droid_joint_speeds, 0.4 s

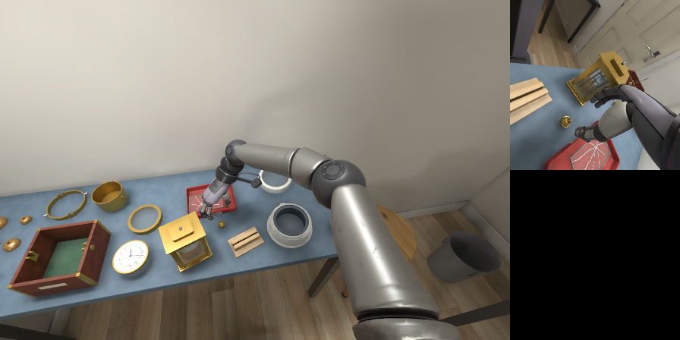R joints 90 14 64 58 -35 -66 -95, 515 30 100, 0 0 -100, -50 87 0, 49, tips 13 8 105, 20 70 105, 5 70 105, -8 34 56. Torso joints 820. Base. Camera 130 -15 691, 66 -12 -74, -18 -98 0

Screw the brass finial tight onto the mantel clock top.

[-0.12, -0.06, -0.03, -0.13, 0.01, 0.04, -0.09, 0.39, 0.000, 0.000, 0.000, 0.000, 0.000, 0.000, 0.000, 0.000, 0.000, 0.000, 0.000, 0.000, 0.000, 0.000, 0.000, 0.000]
